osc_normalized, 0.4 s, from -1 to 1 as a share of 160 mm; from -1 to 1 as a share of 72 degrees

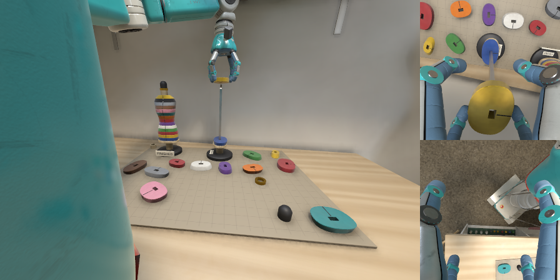R 311 -222 439, -28 -20 -94, -9 98 -19, 126, tips 0 -73 123, 72 0 123, 0 72 123, -72 0 123. L 472 497 313, 0 1 -100, -97 -23 0, 78, tips 0 45 123, 45 0 123, 0 -47 123, -47 0 123. Base. Head 56 18. Camera 129 77 262, 54 78 -31, 82 -57 0

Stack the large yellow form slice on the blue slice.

[0.000, 0.000, 0.000, 0.000, 0.000, 0.000, -1.00, 0.000, 0.000, 0.000, 0.000, 0.000, 0.000, 0.000, 0.000, 0.000, 0.000, 0.000, 0.000, -0.037, -0.060, -0.076, 0.001, -0.004, -0.005, 0.00, 0.000, 0.000, 0.000, 0.000, 0.000, 0.000, 0.000, 0.006, 0.000, 0.006, 0.000, -0.006, 0.000, 0.000, 0.000, 0.000, 0.000]
